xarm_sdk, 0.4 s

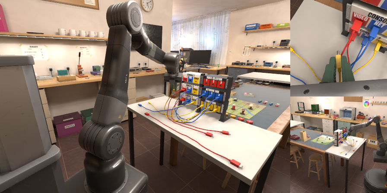R 661 -1 167, 49 11 -86, 22 -98 -1, 11. Base. Camera -196 -368 399, 78 55 -30, 58 -82 0
arm.set_servo_cartesian([660.9, -1.0, 166.5, -179.6, -30.2, 12.3])
arm.set_gripper_position(82)
base.move(0.0, 0.0, 0.0)

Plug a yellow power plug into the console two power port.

arm.set_servo_cartesian([690.2, -90.7, 165.2, -179.7, -30.4, -12.0])
arm.set_gripper_position(0)
base.move(0.1, 0.0, 0.0)
